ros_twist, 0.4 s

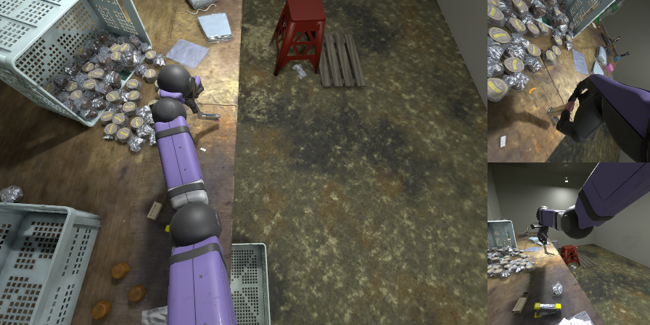R 693 179 152, -2 -22 -98, 92 37 -10, 0, tips 20 32 105, 19 62 105, 7 32 70, -8 28 64, -17 31 57. Base. Camera 256 2 752, 36 1 -93, 3 -100 0

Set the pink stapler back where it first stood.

twist: {linear: {x: 0.008, y: -0.027, z: -0.050}, angular: {x: -0.52, y: -0.28, z: 0.36}}
gripper: {position: 0.000}
thumb: {thumb_x: 0.000, thumb_y: 0.000, thumb_z: 0.000}
index: {index_x: 0.000, index_y: 0.000, index_z: 0.000}
middle: {middle_x: 0.000, middle_y: 0.000, middle_z: 0.000}
ring: {ring_x: 0.000, ring_y: 0.000, ring_z: 0.000}
little: {little_x: 0.000, little_y: 0.000, little_z: 0.000}
cmd_vel: {linear: {x: 0.000, y: 0.000}, angular: {z: 0.000}}
